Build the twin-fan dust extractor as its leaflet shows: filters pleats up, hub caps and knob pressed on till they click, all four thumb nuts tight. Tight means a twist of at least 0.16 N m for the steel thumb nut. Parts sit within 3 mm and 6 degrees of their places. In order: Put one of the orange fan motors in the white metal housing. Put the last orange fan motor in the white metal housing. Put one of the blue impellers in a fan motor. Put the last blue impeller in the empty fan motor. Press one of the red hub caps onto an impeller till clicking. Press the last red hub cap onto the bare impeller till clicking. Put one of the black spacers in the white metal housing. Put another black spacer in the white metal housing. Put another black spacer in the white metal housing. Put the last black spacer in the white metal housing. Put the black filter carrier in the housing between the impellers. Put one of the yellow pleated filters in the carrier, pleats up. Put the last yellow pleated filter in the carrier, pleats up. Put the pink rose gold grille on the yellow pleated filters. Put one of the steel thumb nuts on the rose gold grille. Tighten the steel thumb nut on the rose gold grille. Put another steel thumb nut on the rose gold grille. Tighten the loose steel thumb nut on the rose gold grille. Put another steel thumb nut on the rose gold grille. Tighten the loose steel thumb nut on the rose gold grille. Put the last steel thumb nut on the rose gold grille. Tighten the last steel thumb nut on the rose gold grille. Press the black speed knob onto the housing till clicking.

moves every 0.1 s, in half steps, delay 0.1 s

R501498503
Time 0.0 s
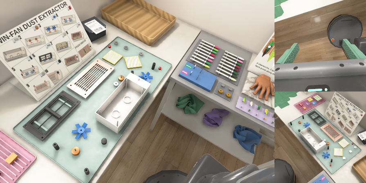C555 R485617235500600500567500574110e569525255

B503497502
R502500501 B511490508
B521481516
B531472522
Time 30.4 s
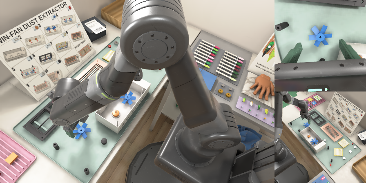C555 R466682330501600501538499593093e515546313

R502498501
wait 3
R504498501
R503498503
R503498503
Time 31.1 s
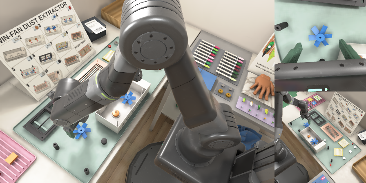C555 R466682330500600501538499593093e515546313

hold
hold
R503518499
R503538499
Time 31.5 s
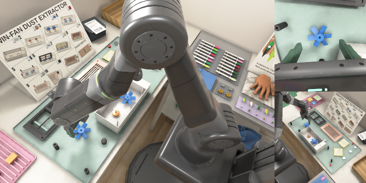C555 R466682331500600500538499593093e515546314

R503552499
R503554499499500502500
R503544499
R504528501
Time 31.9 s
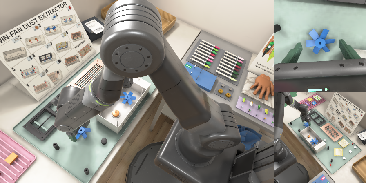C555 R467694330500600500538500593093e508552314

R504512501
R502502501
hold
R502498501500500500468
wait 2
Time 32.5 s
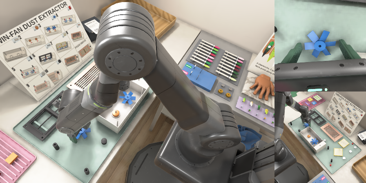C555 R467696331500600500538500593093e505555314

hold
hold
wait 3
R502478501
R502454501
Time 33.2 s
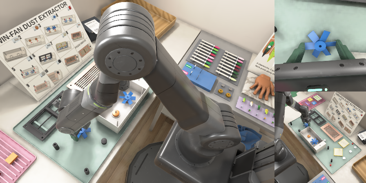C555 R467696331500600500538500593076e505555314

R502426501
R502408501
R504404501
R511416504
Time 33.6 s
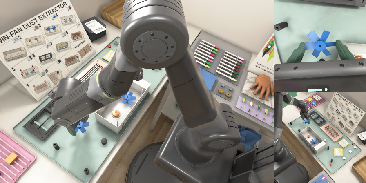C555 R467679331500600500538500593076e515546314

R528438516
R549460530
R571484544
R586504552
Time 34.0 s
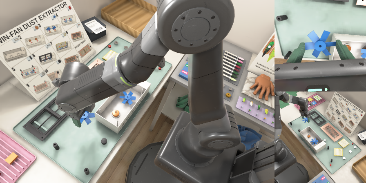C555 R474667335500600500538500593076e528537315

R591512556
R589512555
R577510546
R563512537
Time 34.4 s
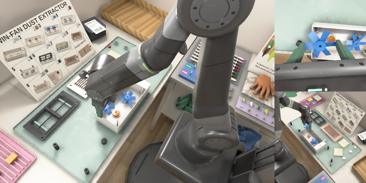C555 R493670347500600500538500593076e536533321

R548510528
R534508518
R516504510
R506500502
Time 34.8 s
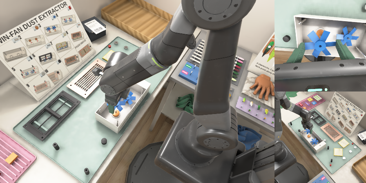C555 R502672352500600500538500593076e539533325

hold
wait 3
R500500500
hold
hold
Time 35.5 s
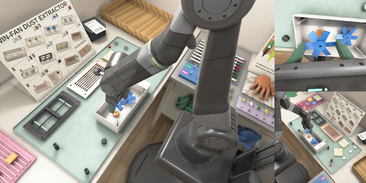C555 R502672352500600500538500593076e538533325

hold
R501518498
R501538498
R500550500
R500552500
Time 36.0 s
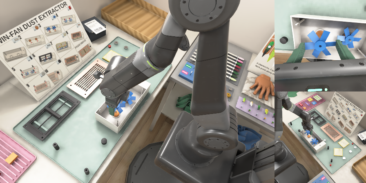C555 R502678352500600500538500593076e534535326

R502542501
R503528499
R503514499
hold
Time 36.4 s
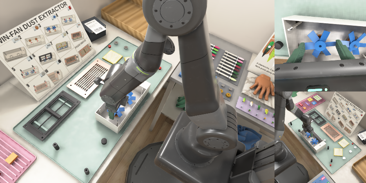C555 R502686352500600500538500593076e525540329

hold
hold
R502508501
R502518501
R500520500
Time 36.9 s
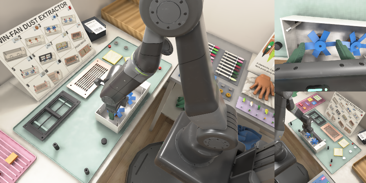C555 R502688352500600500538500593076e524541329

R501516498
R503508499
hold
hold
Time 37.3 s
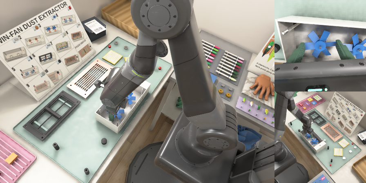C555 R502690352500600500538500593076e521544330

R502500501500500500510
R502500501500500500509
hold
hold
hold
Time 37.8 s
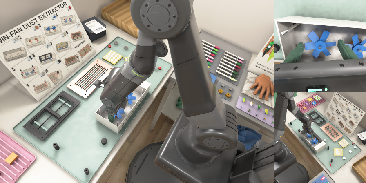C555 R502690352500600500538500593085e521544330

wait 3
R503480499
R503458499
R503436499
R502422501500500500460
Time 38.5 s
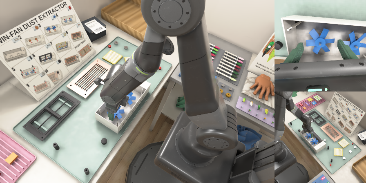C555 R502684352500600500538500593085e525541329

R506424508500500500460
R515436518500500500460
R529458538
R542478555500500500460
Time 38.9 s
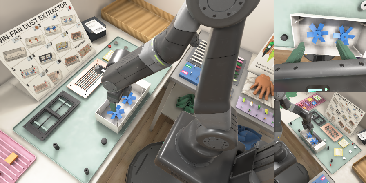C555 R504669355500600500538500593068e540532326

R553494572500500500474
R558502580
R562506584
R562506584
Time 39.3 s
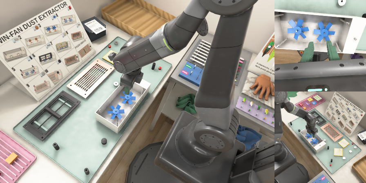C555 R516668371499600500538501593031e547530333

R564504582
R564504582
R562506584
R562506584
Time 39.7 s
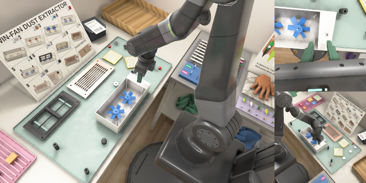C555 R530669389499600499538501593031e551532343

R562506584
R562506582
R559516578
R555526577
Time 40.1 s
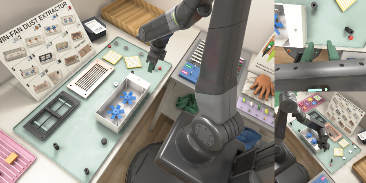C555 R543671407499600500538501593031e555535355

R552534574
R552536569501500498500
R545530558
R536524547
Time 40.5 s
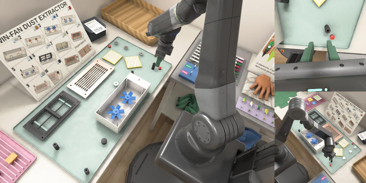C555 R554678423500600499538501593031e558542370

R527518533
R518512521
R509504510
hold
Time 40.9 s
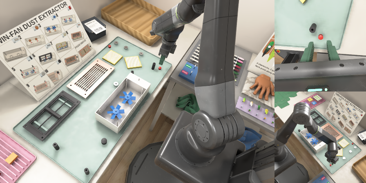C555 R560682430500600499538501593031e560547377

hold
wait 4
R499498496
hold
hold
